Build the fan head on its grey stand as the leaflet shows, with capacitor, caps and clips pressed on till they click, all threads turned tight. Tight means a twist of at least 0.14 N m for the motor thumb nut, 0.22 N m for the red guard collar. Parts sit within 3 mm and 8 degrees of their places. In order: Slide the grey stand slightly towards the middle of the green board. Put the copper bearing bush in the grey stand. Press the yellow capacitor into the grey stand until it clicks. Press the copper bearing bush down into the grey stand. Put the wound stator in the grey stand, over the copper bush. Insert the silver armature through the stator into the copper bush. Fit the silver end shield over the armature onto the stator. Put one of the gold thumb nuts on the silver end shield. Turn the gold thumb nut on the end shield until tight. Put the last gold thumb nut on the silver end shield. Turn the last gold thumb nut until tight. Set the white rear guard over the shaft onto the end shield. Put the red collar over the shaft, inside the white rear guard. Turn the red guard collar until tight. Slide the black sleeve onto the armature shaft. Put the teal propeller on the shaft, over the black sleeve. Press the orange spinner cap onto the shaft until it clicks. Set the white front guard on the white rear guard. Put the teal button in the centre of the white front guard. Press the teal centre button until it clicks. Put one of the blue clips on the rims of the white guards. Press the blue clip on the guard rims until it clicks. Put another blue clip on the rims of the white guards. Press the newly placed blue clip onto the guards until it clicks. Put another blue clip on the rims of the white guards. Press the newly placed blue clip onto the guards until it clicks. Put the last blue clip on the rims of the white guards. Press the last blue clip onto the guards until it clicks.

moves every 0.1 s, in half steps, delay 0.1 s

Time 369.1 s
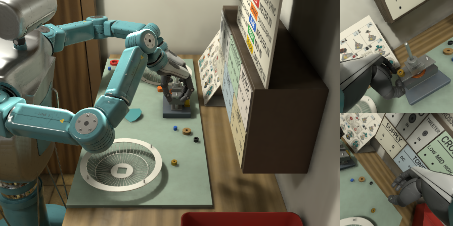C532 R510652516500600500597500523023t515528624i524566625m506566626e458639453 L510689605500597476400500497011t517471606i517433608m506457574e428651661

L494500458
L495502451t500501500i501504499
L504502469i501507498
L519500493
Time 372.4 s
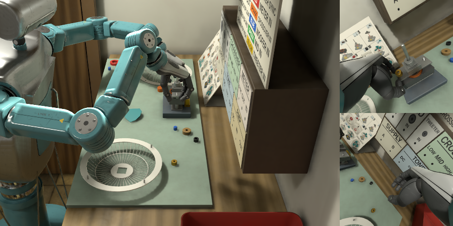C532 R510652516500600500597500523023t515528624i524566625m506566626e458640453 L510688603501597476400500497013t517472606i517430608m506457574e430652659

L511502468i501505499
L528498493
L526500516
L517500534
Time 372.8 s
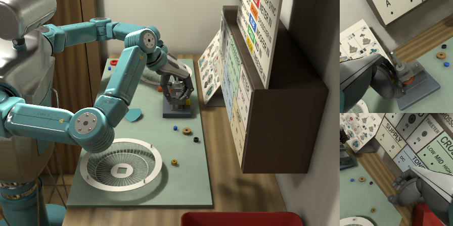C532 R510652516500600500597500523023t515528624i524566625m506566626e458639453 L513688598500597476400499498015t518476608i518435607m506457574e433652656

L515502546t499494498
L503502541t500497499i500499500
L488500529t499497499
L472500507t499497499
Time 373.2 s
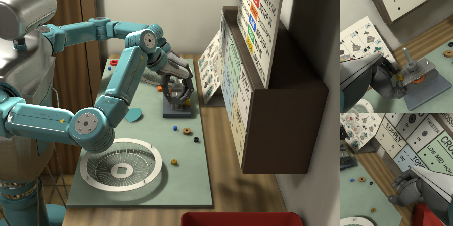C532 R510652516500600500597500523023t515528624i524566625m506566626e458640453 L514689606500597476400500498012t518473607i518434608m506457574e429652659

L475500481t499500500
L485500467503500501500
L496502457513500500500t500501500
L501500450525502501500
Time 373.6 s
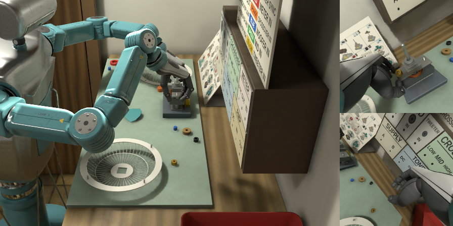C532 R510652516500600500597500523023t515528624i524566625m506566626e458639453 L510689604501597478400500496013t517472606i517431608m506457574e430652659

L508500480532502502500i501505499
L512500519532492502500
L510502524520454503500i500501500e531488473
L505500509507420501500e544492458
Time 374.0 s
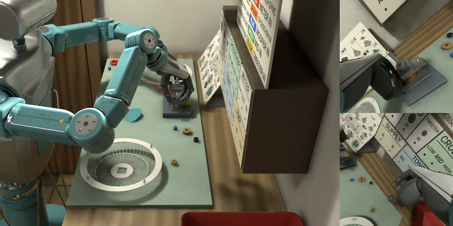C532 R510652516500600500597500523023t515528624i524566625m506566626e458639453 L512689602500600498400499491012t517472606i518434608m506457574e438650652

L502498499504438498500
L500498500502474499500
hold
hold
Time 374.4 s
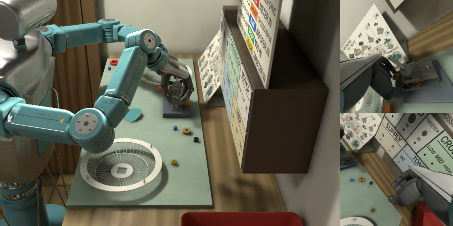C532 R510652516500600500597500523023t515528624i524566625m506566626e458639453 L512689603500600500410500457012t517472606i518434608m506457574e442650648

hold
hold
hold
L500500500500504500500t500495500i500505500
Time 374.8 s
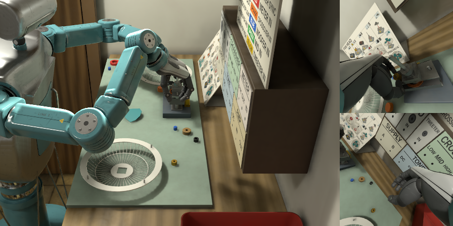C532 R510652516500600500597500523023t515528624i524566625m506566626e458639453 L512689603500600500410500457012t517472606i518434608m506457574e442650648

L500502500500508500500
L500502500500510500500i501505500
L500500500500510500500t500499500i500499500
L499500498500510500500t501493496i502509495m500500499
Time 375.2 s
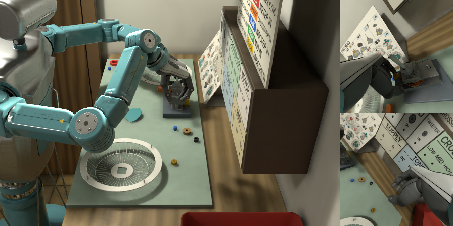C532 R510652516500600500597500523023t515528624i524566625m506566626e458639453 L512689603500600501407500463006t517468607i518437608m506457574e441650649

L499500498500512500500t502484491i503518489m500500497
L500500500498528501500t503477486i505524483
L501500497498544501500m500500497
L500500496500554500500t502476485i503525483m500500497
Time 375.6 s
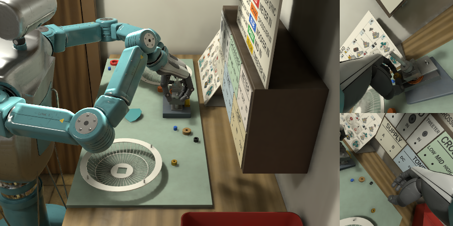C532 R510652516500600500597500523023t515528624i524566625m506566626e458639453 L512689603500600500402500482004t518467606i519438608m506456571e438650652

L501500497500556500500m500500497
L501500497500556500500m500500497
L501502497500554500500i505525482m500500497
L500502496500554500500e489494510
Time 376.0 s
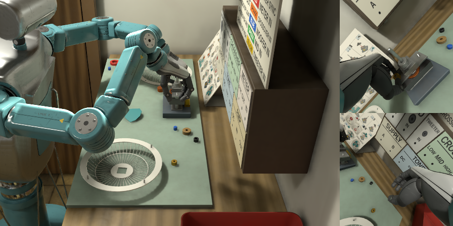C532 R510652516500600500597500523023t515528624i524566625m506566626e458640453 L513689603500600500402500522004t518467606i518438608m506456567e434650656

L500502496500552500500m500500497
L500502496500532500500
L498502496500512500500
Li506525481m500499498
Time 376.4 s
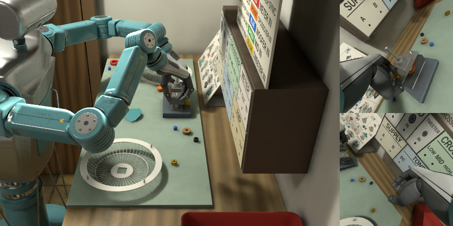C532 R510652516500600500597500523023t515528624i524566625m506566626e458640453 L513689603501600500411501545004t517467606i518438609m506456564e433649657

hold
L500500500500500500500
hold
hold
hold
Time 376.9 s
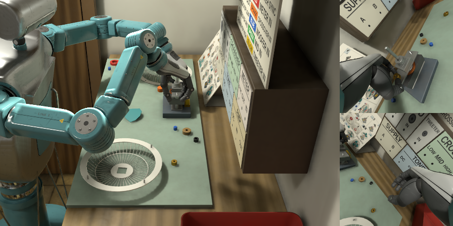C532 R510652516500600500597500523023t515528624i524566625m506566626e458639453 L513689603501600500411501546005t517467606i518438608m506455562e433649657

L499500498501496502500t503479488i505522485
L498502496501492502500t501491495i502511495
L498502496501490502500t500501500i500500501
L498502496501490502500i500499500
